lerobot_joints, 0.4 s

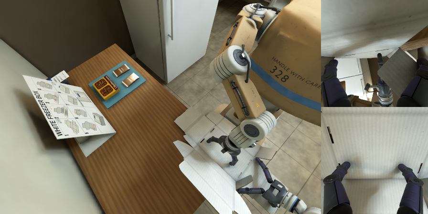R joints 100 -13 -114 69 -67 11 86, 420 -14 842, 9 0 -100, 5 100 0, 118, tips 0 -68 145, 0 67 146. L joints 79 43 -111 89 -14 32 -48, 411 106 848, -1 -87 -50, 97 -12 19, 126, tips 0 100 127, 0 -94 135. Torso joints 467. Base. Camera 667 -76 1574, -25 -38 -89, -73 67 -8
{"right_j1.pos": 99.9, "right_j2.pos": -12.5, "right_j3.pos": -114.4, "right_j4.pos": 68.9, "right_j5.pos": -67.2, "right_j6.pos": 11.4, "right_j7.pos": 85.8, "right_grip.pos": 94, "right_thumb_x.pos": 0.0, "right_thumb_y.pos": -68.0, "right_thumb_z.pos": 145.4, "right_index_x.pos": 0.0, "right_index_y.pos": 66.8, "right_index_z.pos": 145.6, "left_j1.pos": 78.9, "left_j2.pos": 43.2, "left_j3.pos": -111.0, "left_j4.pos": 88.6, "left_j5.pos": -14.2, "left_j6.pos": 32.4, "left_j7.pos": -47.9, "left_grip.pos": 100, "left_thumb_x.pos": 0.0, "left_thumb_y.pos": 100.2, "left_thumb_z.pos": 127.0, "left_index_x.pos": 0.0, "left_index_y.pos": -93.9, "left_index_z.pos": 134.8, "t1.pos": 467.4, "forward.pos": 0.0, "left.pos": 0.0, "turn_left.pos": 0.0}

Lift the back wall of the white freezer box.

{"right_j1.pos": 99.3, "right_j2.pos": -13.0, "right_j3.pos": -115.1, "right_j4.pos": 67.8, "right_j5.pos": -67.0, "right_j6.pos": 11.3, "right_j7.pos": 85.6, "right_grip.pos": 83, "right_thumb_x.pos": 0.0, "right_thumb_y.pos": -64.3, "right_thumb_z.pos": 147.1, "right_index_x.pos": 0.0, "right_index_y.pos": 63.6, "right_index_z.pos": 146.7, "left_j1.pos": 75.4, "left_j2.pos": 45.8, "left_j3.pos": -109.7, "left_j4.pos": 95.8, "left_j5.pos": -10.0, "left_j6.pos": 23.4, "left_j7.pos": -48.7, "left_grip.pos": 100, "left_thumb_x.pos": 0.0, "left_thumb_y.pos": 104.2, "left_thumb_z.pos": 122.5, "left_index_x.pos": 0.0, "left_index_y.pos": -105.4, "left_index_z.pos": 125.3, "t1.pos": 467.1, "forward.pos": 0.0, "left.pos": -0.1, "turn_left.pos": 0.0}
